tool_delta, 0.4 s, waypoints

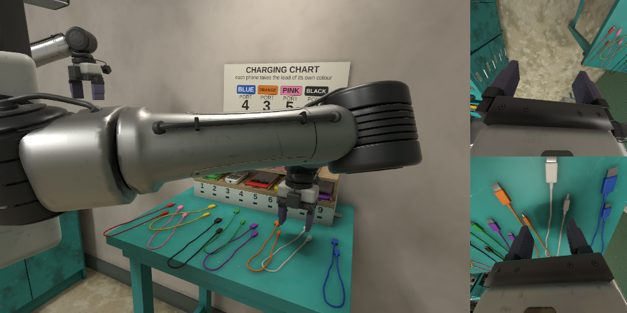R 170 328 616, 1 100 0, 88 -1 -48, 59. L -501 25 893, -1 100 0, 90 1 -43, 94. Base. Camera 383, 1 24 97, 100 -3 0

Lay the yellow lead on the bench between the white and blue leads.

R500350499500499519500 L500500500 B500500500
